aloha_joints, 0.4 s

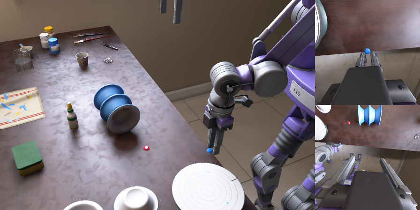R joints 9 12 89 1 84 -9, 481 -255 339, 0 0 -100, 0 -100 0, 80. L joints -22 40 143 -2 85 22, 441 -10 11, 0 0 -100, 0 -100 0, 18. Torso joints 317. Camera 848 476 630, -33 -73 -60, -91 41 1
[-0.376, 0.694, 2.496, -0.038, 1.482, 0.378, 0.23, 0.161, 0.208, 1.552, 0.016, 1.473, -0.161, 1.00, 0.317]

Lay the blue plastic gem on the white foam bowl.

[-0.375, 0.677, 2.481, -0.038, 1.482, 0.377, 0.20, 0.161, 0.207, 1.552, 0.016, 1.473, -0.161, 1.00, 0.317]
